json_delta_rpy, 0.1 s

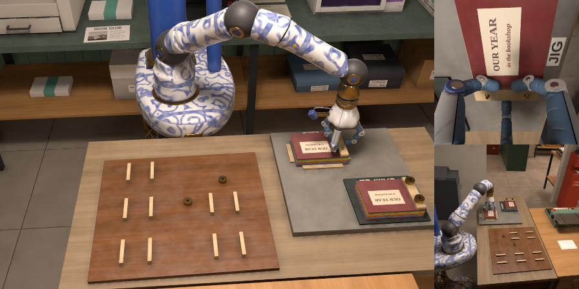R 398 453 53, 1 -1 -100, -81 59 -2, 29, tips 0 -22 132, 17 7 131, -23 13 133. Base. Camera 1400 -70 995, -74 12 -66, 16 99 0

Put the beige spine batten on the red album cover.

{"arm": {"position": {"x": -0.1, "y": -0.9, "z": 3.3}, "grip": 0.23, "thumb": {"thumb_x": 0.0, "thumb_y": -1.2, "thumb_z": 0.1}, "index": {"index_x": 1.4, "index_y": 0.8, "index_z": 0.2}, "middle": {"middle_x": -1.3, "middle_y": 0.5, "middle_z": -0.6}}}
